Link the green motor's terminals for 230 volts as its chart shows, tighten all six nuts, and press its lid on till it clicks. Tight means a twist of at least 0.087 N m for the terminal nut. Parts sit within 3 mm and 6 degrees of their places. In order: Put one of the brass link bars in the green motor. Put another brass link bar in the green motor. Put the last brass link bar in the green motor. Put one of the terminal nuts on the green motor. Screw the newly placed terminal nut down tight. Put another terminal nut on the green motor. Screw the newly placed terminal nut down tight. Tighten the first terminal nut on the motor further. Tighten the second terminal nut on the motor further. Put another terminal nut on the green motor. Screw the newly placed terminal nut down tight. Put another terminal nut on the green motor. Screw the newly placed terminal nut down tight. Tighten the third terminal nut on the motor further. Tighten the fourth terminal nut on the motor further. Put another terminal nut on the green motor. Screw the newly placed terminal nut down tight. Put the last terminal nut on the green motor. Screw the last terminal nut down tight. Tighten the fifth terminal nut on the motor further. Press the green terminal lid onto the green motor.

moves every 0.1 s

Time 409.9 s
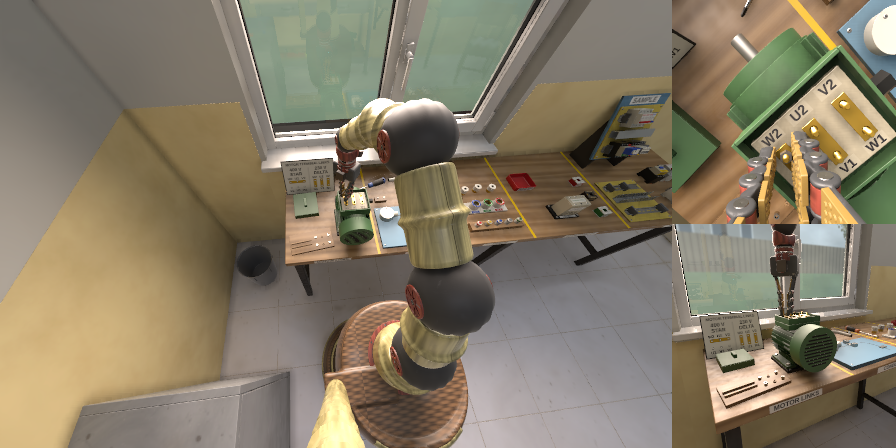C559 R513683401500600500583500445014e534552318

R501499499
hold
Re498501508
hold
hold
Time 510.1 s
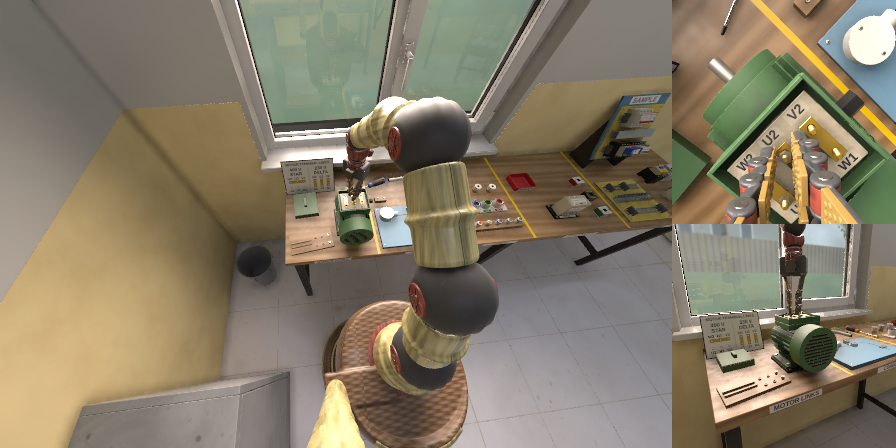C559 R521683402500600500580500440011e537552319

hold
hold
hold
hold
hold
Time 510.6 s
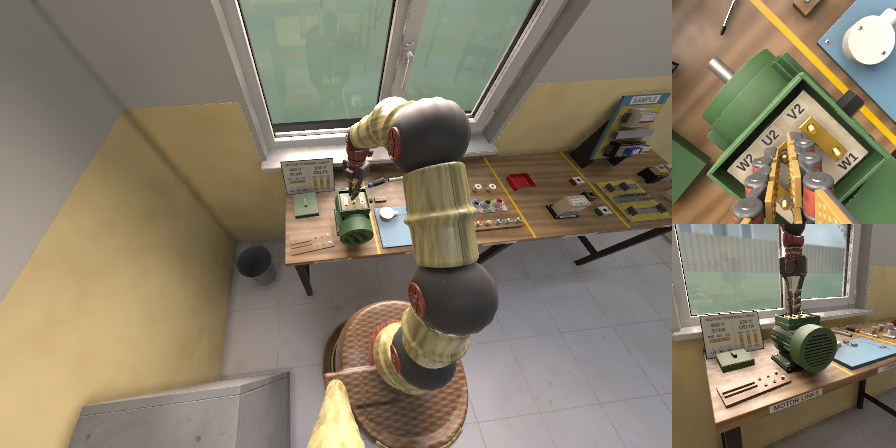C559 R521683402500600500580499439006e537552319

hold
R501498500500524500500
R501498500500549500500
R502498500500560500500
R502498500500560499500
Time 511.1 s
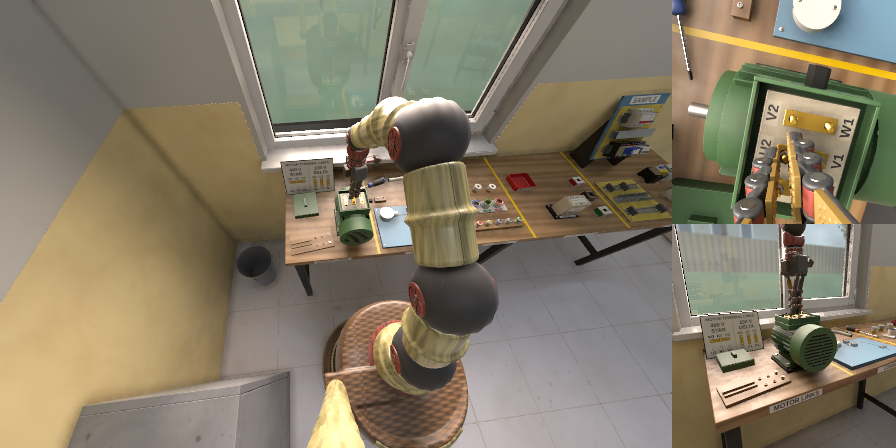C559 R521683402500600499536500407006e537552319

R502498500500561499500
R501498500500561499500
R501498499501561500500
R501498499501561499500
R501498499500561499500
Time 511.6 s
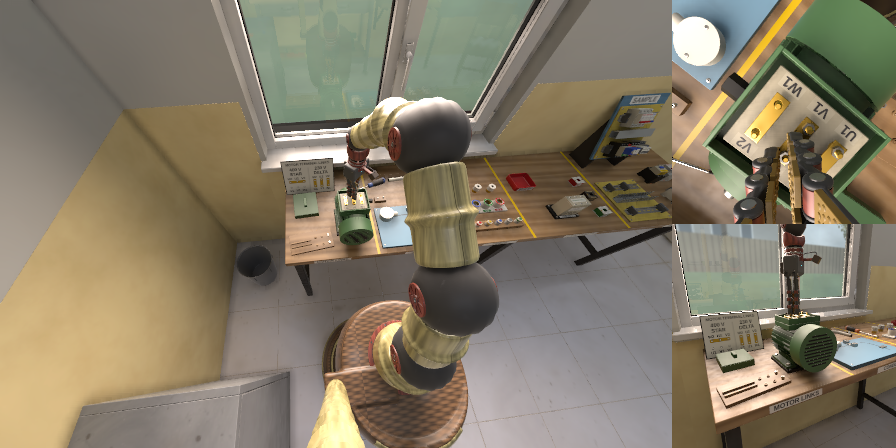C559 R522683402500600500426500432006e537552319

R501498499500561500500
R501498499500561500500
R501498499500561500500
R501498499500560500500
R501498499500560500500
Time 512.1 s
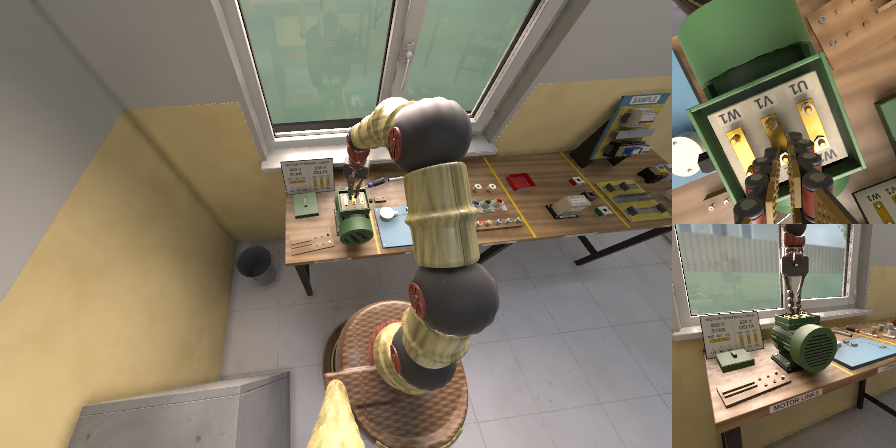C559 R522683402500600500403500523006e538552319

R501498499500561499500
R501498500500561499500
R501498500501561499500
R501498500501561500500
R501498500501561499500
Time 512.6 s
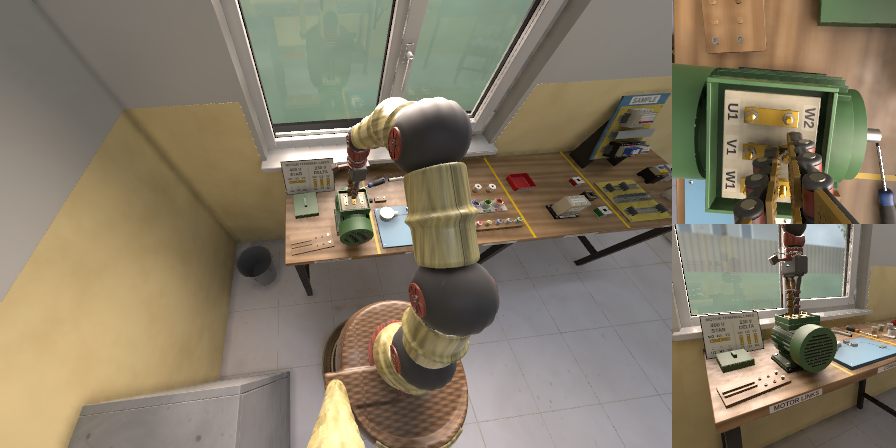C559 R522683402500600500487500599006e538552319

R501498500500561499500
R501498500500561499500
R501498500501561499500
R501497500501561499500
R501496500501557499510
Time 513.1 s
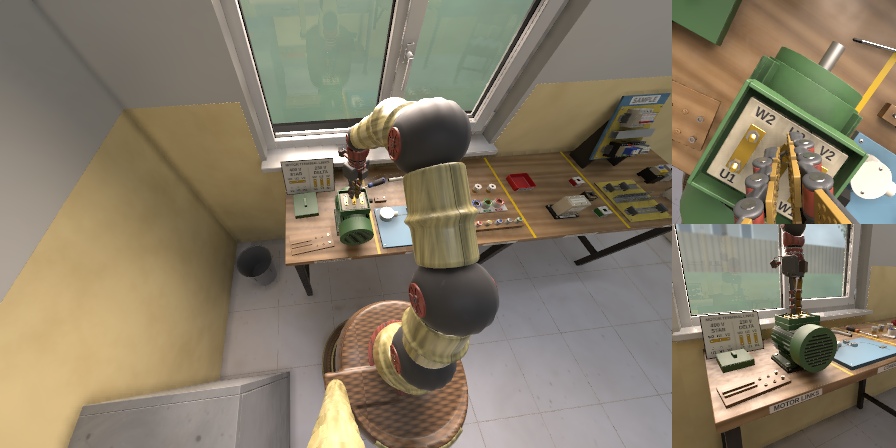C559 R521683402500600500582500558006e537552319

R501496500500537500508
hold
hold
hold
hold
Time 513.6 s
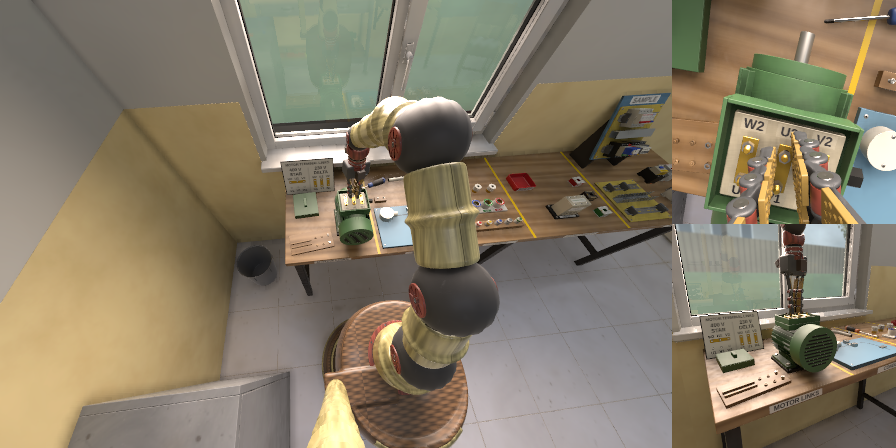C559 R521683402500600500592500539014e537552318

R501499498500496500500
R501498499500476500500
R502496498500454500500
R502496498500442500500
R502497498500439501500
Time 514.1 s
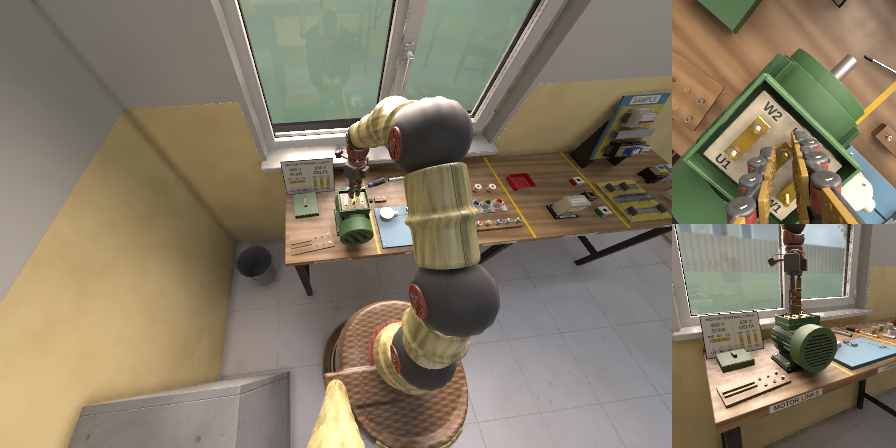C559 R521682402501600500550500587014e537551318

R502498499500439501500
R502498499500439501500
R502499499500439501500
R501499499500439501500
R501498500500439501500
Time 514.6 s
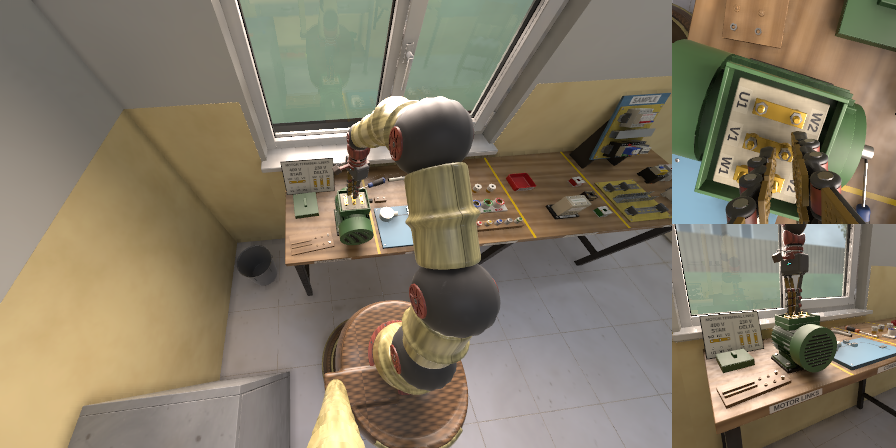C559 R522682402500600500446500584014e538551318

R501498500501439500500
R502498500501440500500
R502498499500440501500
R501498499500439501500
R501499500500439500500
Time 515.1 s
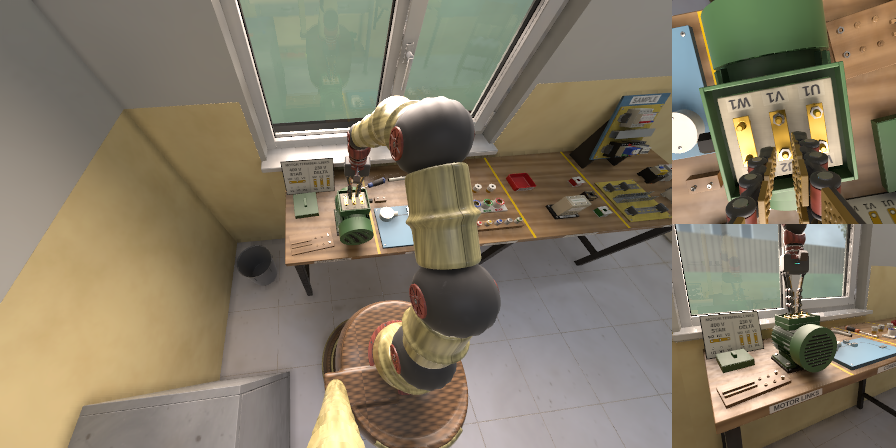C559 R522682402500600500400500491014e538551318

R501499500500439500500
R501498500500439500500
R501498499500439501500
R500498499500439501500
R500500499500439501500
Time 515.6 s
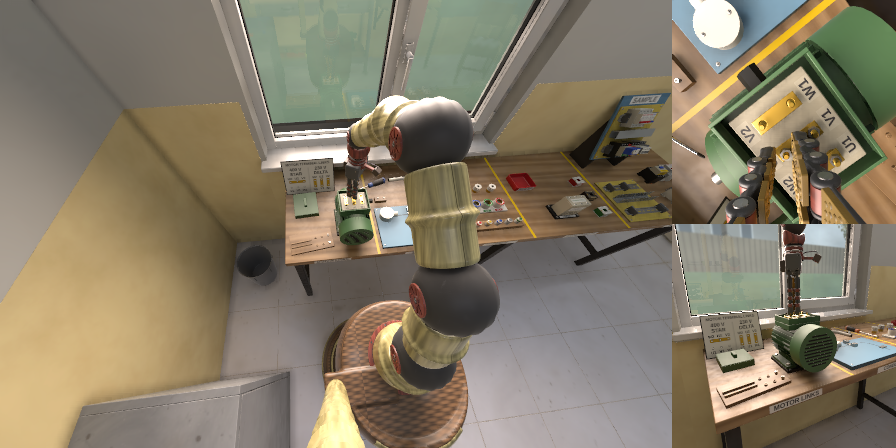C559 R522682402500600500462500407014e538552318

R500501499500439500500
R501501499501439500500
R501500499501439501500
R501500498500440501500
R501500498500444500486
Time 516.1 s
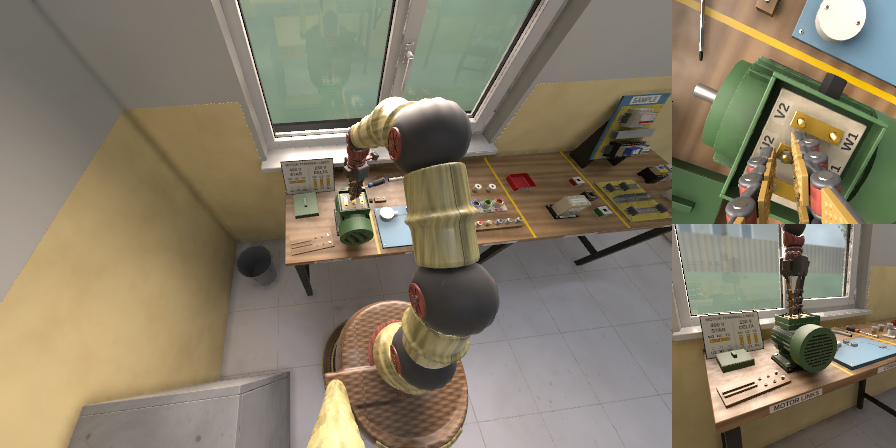C559 R521683402500600500556500417014e537552319

R500499499500463500500
hold
R501498499
hold
hold
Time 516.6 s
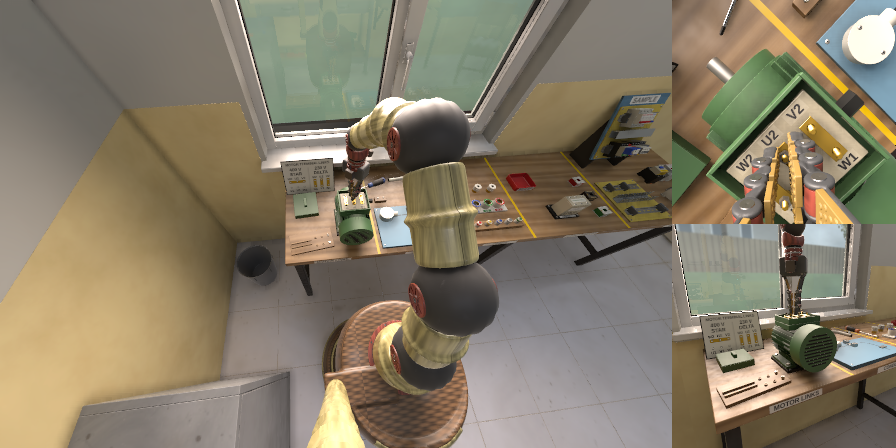C559 R521683402500600500579499439007e537552319

hold
hold
hold
hold
R501498500500524500500
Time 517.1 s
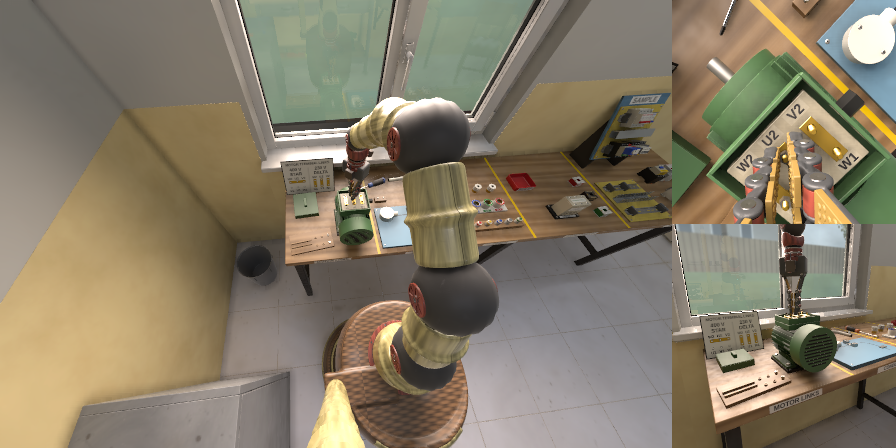C559 R521683402500600500579499439006e537552319

R501498500500548500500
R501498500500560500500
R501498500500561499500
R501498500500561499500
R501498500500561499500
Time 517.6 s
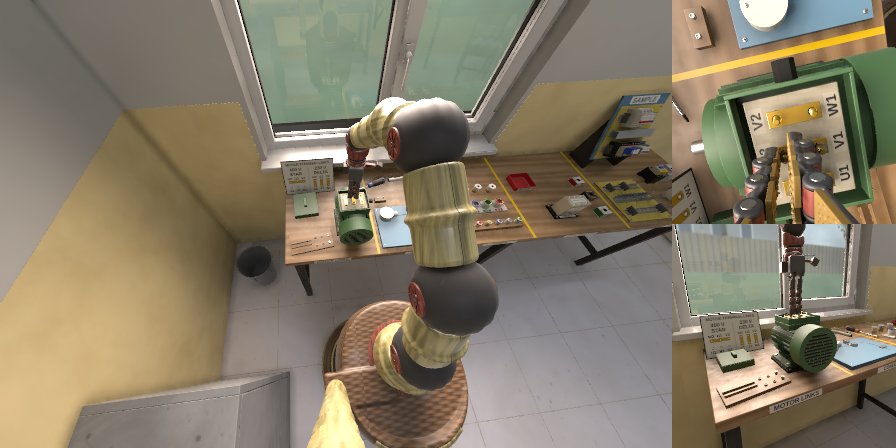C559 R521683402500600499483499401006e537552319

R501498500501561500500
R501498499501561500500
R501498499500561500500
R501498499500562500500
R501498499500562500500
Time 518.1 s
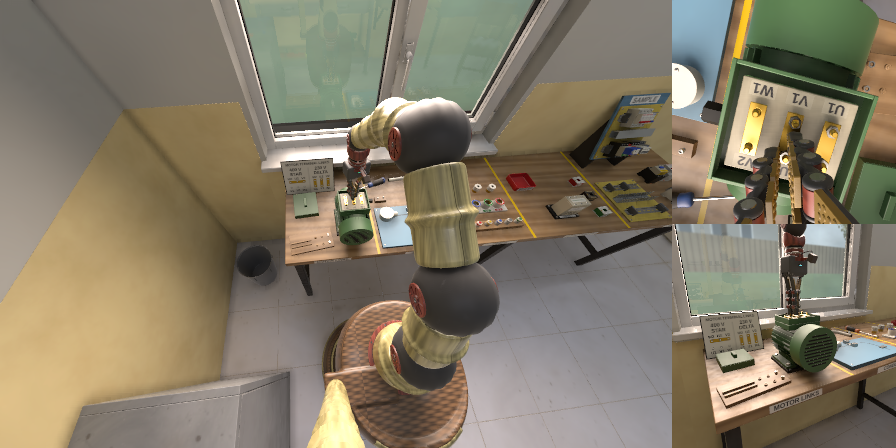C559 R522683402500600500409500459006e537552319

R501498499500561499500
R501498500500561499500
R501498500500561500500
R501498500501561500500
R500498500501561499500
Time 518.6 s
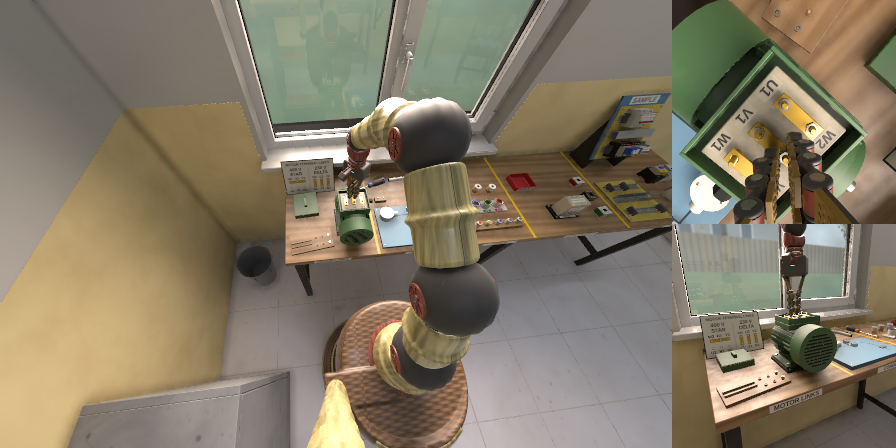C559 R522683402500600500429500570006e538552319

R500498500501561499500
R500498500501561500500
R501498500501561500500
R501498500500561500500
R501498500500561500500
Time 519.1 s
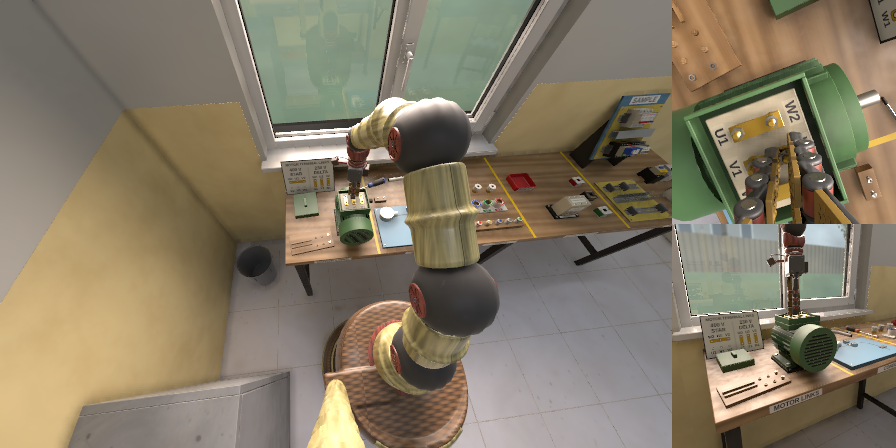C559 R522683402500600499530501596006e538552319

R501498500501561499500
R501497500501561499500
R501497500500557499510
R501496500500537500508
hold
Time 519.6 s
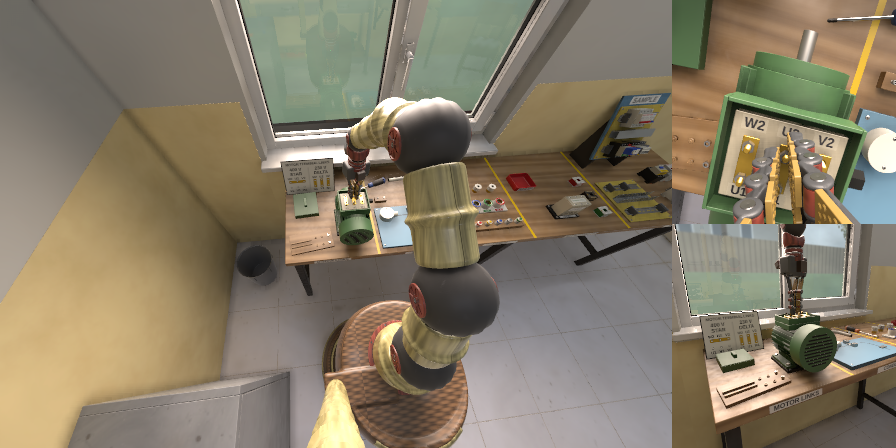C559 R521683401500600500592500539009e537552318

hold
R501498499500500499500
hold
R501499499500496500500
R501498498500475501500
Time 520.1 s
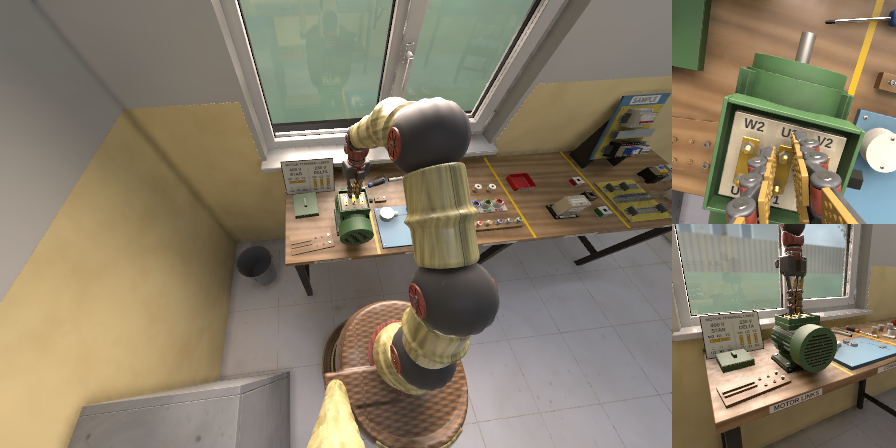C559 R521683402500600500590500543014e537552318

R502496498500453501500
R502496498500442500500
R502497499500440500500
R501498499500439501500
R502498499500439501500
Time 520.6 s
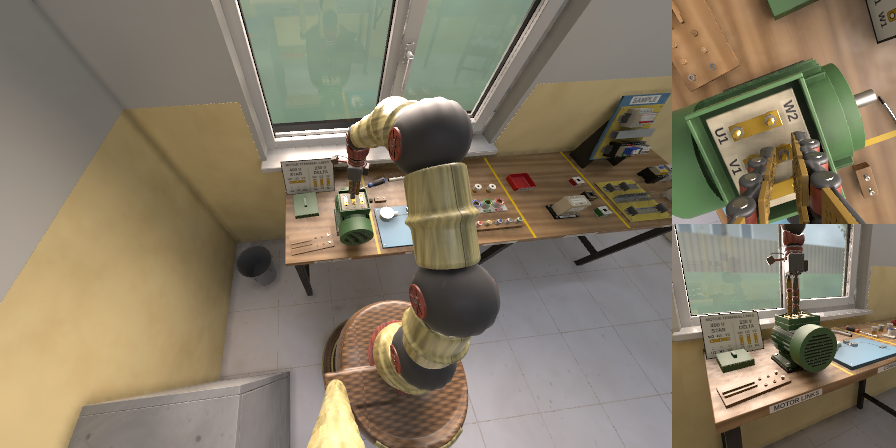C559 R521682402500600500519500598014e537552318

R502498499500439501500
R502498499500439501500
R501498500500439501500
R501498500500439500500
R501498499500439500500
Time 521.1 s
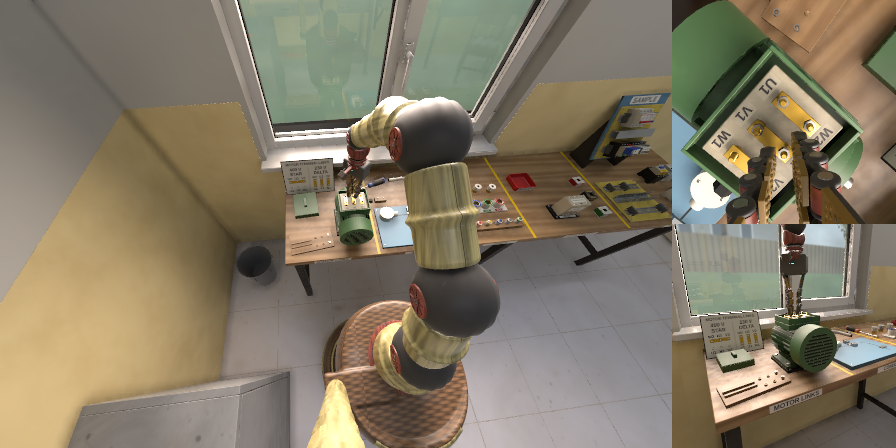C559 R522682402500600500415500553014e538552318

R501499499500440501500
R501499499500440501500
R502499500500439501500
R501498500501439501500
R501498500501439501500
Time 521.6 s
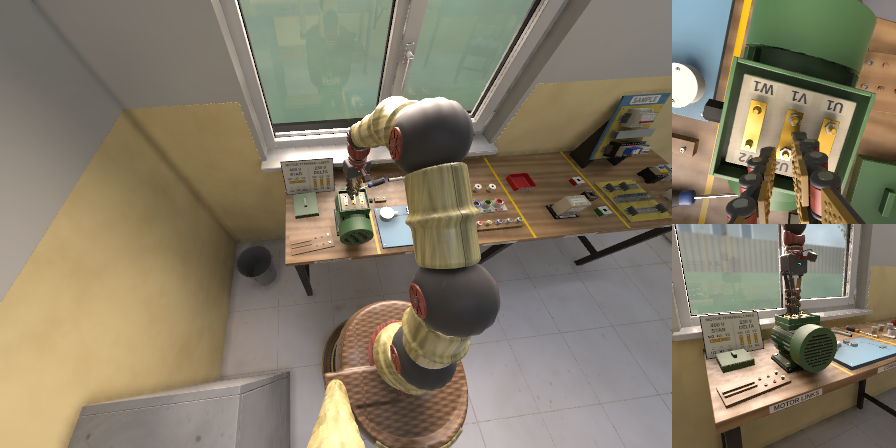C559 R522682402499600500413500450014e538552318

R501498499500439500500
R501498499500439500500
R500499499500439500500
R500501499500439501500
R500501499500439501500
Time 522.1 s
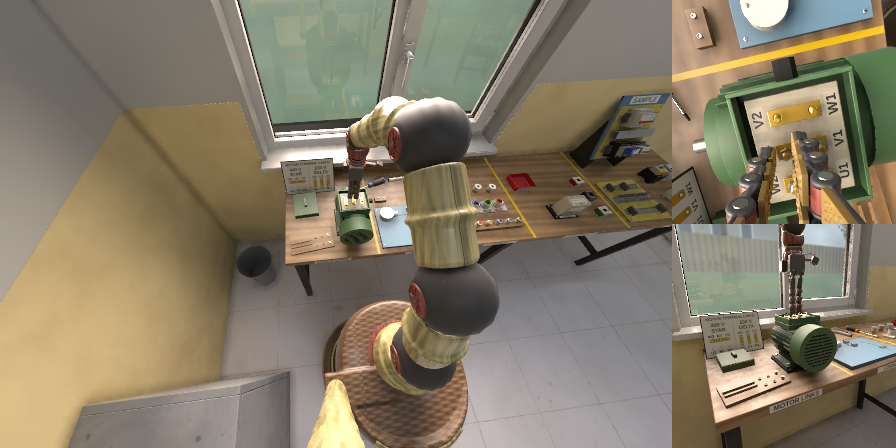C559 R521682402500600499494499400014e537552319

R501501499500439501500
R501500498501439500500
R501500498501443500486
R501499498500464501500
R501498499500486501500
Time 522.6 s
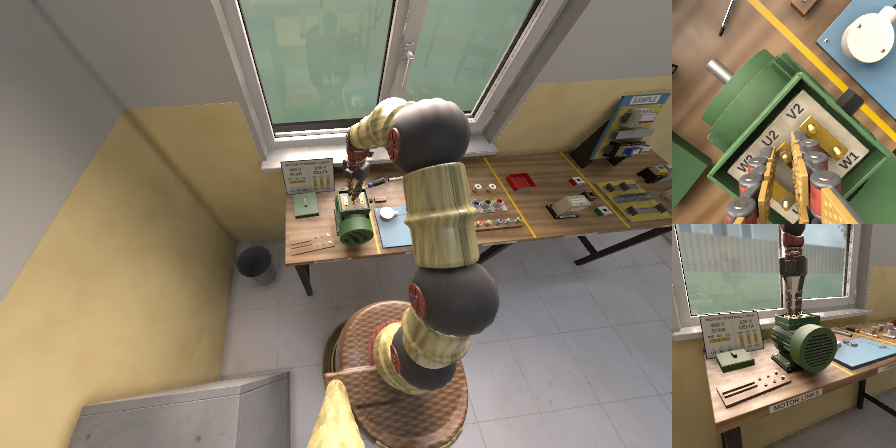C559 R521683402500600500579500439014e537552319

hold
hold
hold
hold
hold
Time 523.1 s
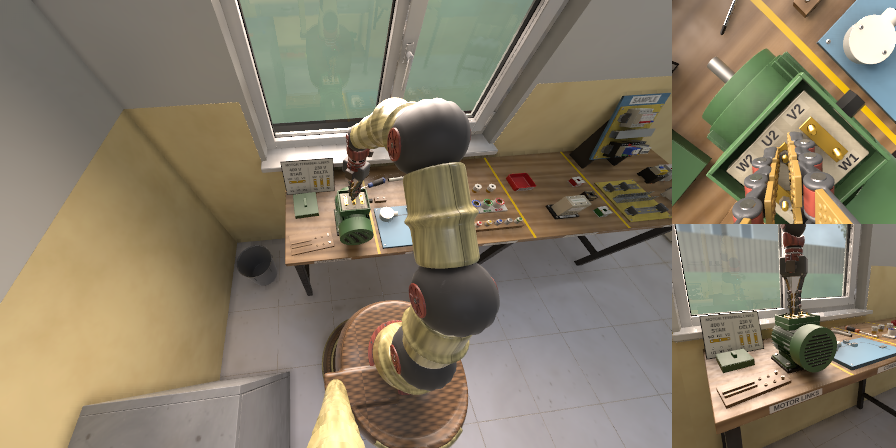C559 R521683402500600500579500439007e537552319

hold
hold
hold
hold
R501498500500524500500
R502498500500548500500
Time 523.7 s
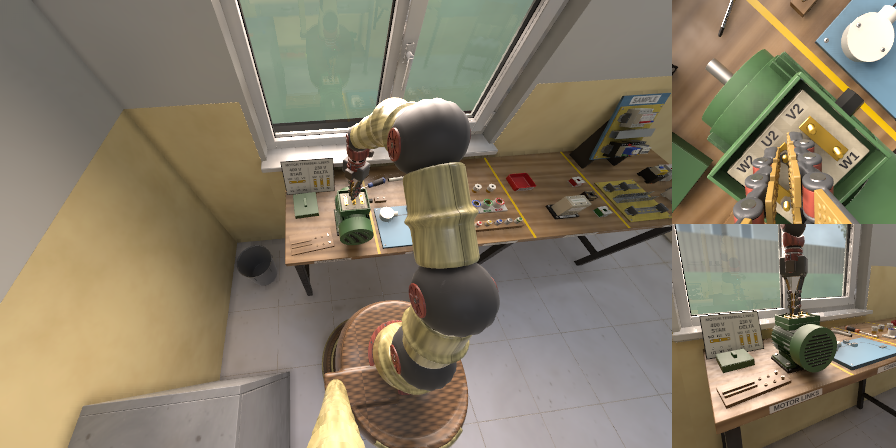C559 R521683402500600500572500430006e537552319

R502498500500560499500
R502498500500561499500
R502498500500561499500
R502498500500561500500
R502498499500561500500
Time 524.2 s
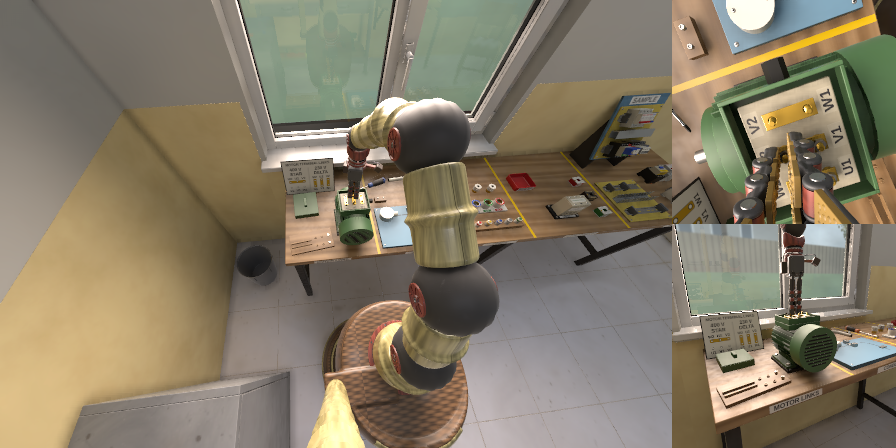C559 R522684402500600500472500404006e538552319

R502498499500561499500
R501498499500561499500
R501498499500561499500
R501498499500561500500
R501498499500561500500
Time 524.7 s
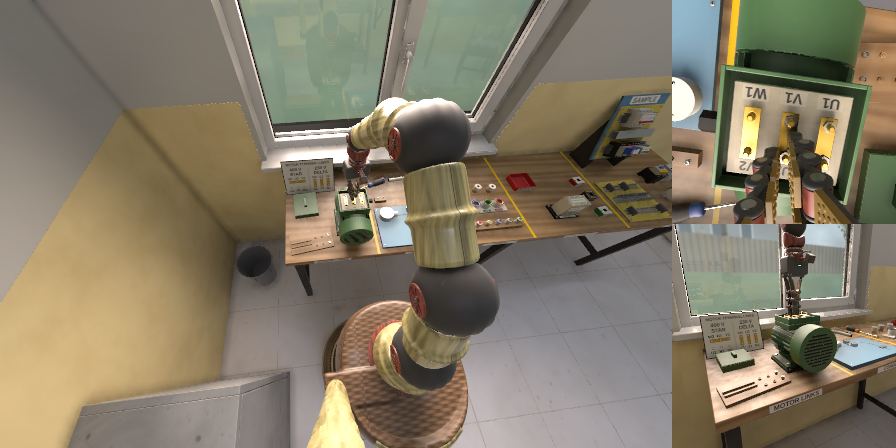C559 R522684402500600500405500470006e538552319

R501498499500561500500
R501498499500560499500
R501498499500560499500
R501498500501561499500
R501498500501561500500
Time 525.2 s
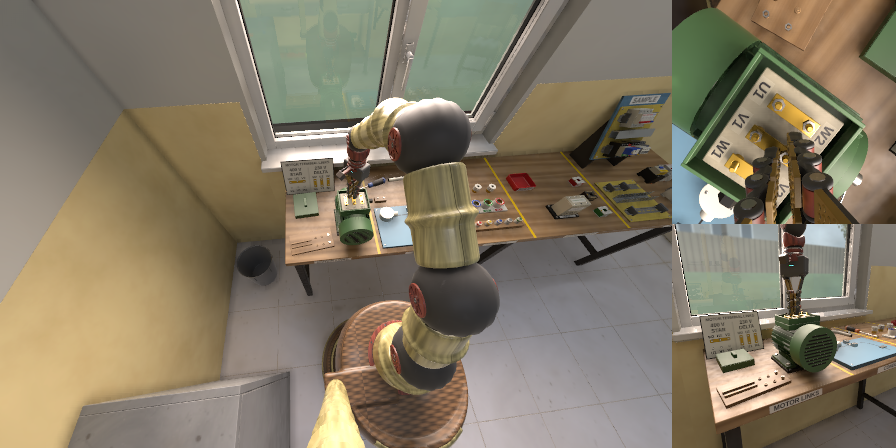C559 R522684402500600500437501578006e538552319

R501498500501561500500
R501498500501561500500
R501498500500561499500
R501498500500561499500
R501498500501561499500
